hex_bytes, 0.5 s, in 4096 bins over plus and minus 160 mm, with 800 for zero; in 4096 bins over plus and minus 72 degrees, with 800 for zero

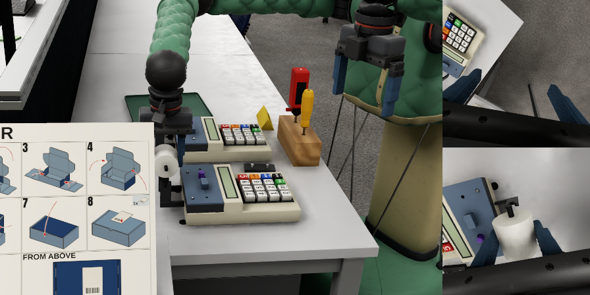R -94 593 1170, 0 100 0, -99 0 -15, 55. L 268 357 985, 0 100 0, 55 0 -84, 110. Base. Camera 711, 2 43 90, 100 -5 0

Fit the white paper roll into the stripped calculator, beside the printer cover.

808807988800800800970800800800800800800000800800800
